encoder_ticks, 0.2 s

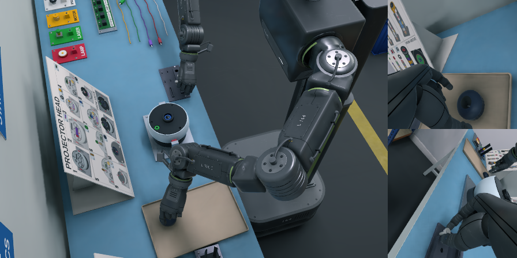R joints 81 59 -128 126 28 -23 16, 358 -139 26, 22 -4 -97, 17 99 0, 2, tips 13 30 105, 13 51 106, 5 37 62, -8 34 55, -18 33 50. L joints 85 48 -118 99 43 -75 120, 534 300 53, 0 0 -100, -64 -77 0, 41, tips 12 -3 105, 13 -76 105, 5 -37 62, -8 -33 56, -18 -33 50. Torso joints 754. Base. Camera 598 774 1202, -15 -53 -83, -96 28 0
2971,2714,593,3483,2372,1792,2232,2,13,30,105,13,51,106,5,37,62,-8,34,55,-18,33,50,3016,2594,710,3180,2541,1200,3417,41,12,-3,105,13,-76,105,5,-37,62,-8,-33,56,-18,-33,50,754,0,0,2048

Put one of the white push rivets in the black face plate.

2972,2714,593,3483,2373,1791,2232,0,13,33,104,13,46,105,5,37,61,-8,34,55,-18,33,49,3016,2594,710,3179,2541,1200,3417,41,12,-3,105,12,-76,105,5,-37,62,-8,-33,56,-18,-33,50,754,0,0,2048
